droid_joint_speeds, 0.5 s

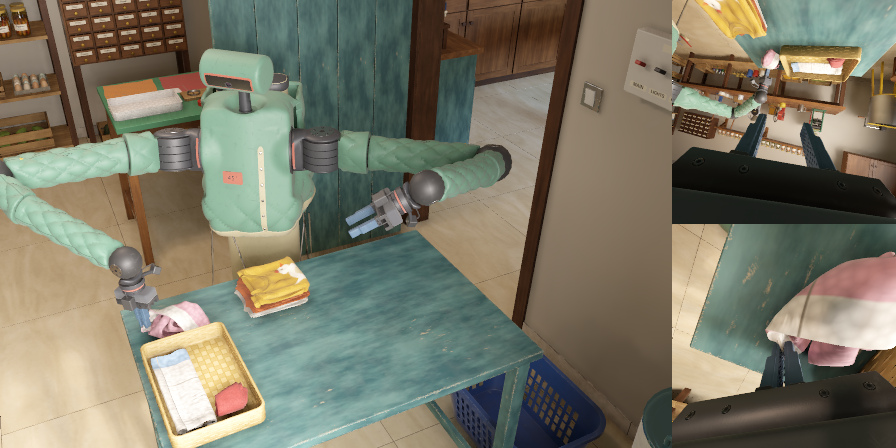R joints 103 62 -117 130 -95 68 -92, 587 -255 16, 4 10 -99, 35 93 11, 4. L joints 92 81 -73 116 144 -63 -52, 627 338 371, 11 -87 -47, 99 12 0, 48. Torso joints 565. Base. Camera 2047 321 1282, -84 -2 -54, -1 100 -1

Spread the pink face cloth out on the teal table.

[0.03, 0.01, 0.03, 0.02, 0.05, 0.04, 0.02, 1.00, 0.00, 0.00, 0.00, 0.00, 0.00, 0.00, 0.00, 0.56, 0.000, 0.000, 0.000, 0.000]
